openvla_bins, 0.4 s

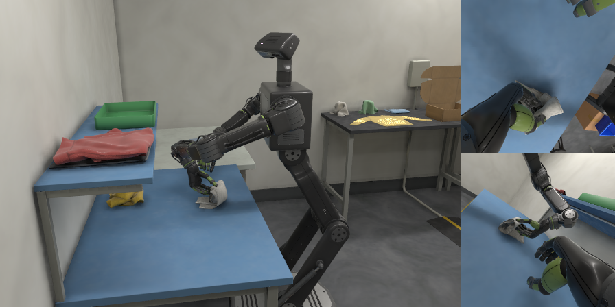R -104 74 1947, -17 97 -15, -31 -20 -93, 42, tips 15 18 125, 21 75 125, 4 76 125, -13 76 122, -28 78 110. L -72 147 1749, 86 41 -32, 25 -87 -43, 6, tips 15 -36 125, 21 -57 126, 4 -57 126, -13 -51 122, -28 -53 109. Base. Camera 1574, -1 -95 -31

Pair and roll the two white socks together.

128 128 128 128 128 128 112 128 128 128 128 128 128 128 128 128 128 128 128 128 128 128 110 133 132 127 110 121 0 128 128 128 128 128 128 128 128 128 128 128 128 128 128 128 128 128 128
